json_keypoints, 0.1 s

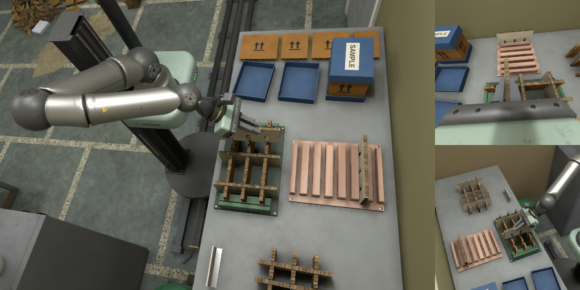R 434 -183 1031, 75 0 -66, 0 -100 0, 9. Camera 557 -599 1797, -26 41 -88, 96 17 -21
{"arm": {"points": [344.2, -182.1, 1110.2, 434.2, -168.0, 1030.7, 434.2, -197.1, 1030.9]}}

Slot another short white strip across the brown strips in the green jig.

{"arm": {"points": [343.9, -183.7, 1101.9, 434.1, -169.1, 1022.8, 434.3, -196.2, 1022.7]}}
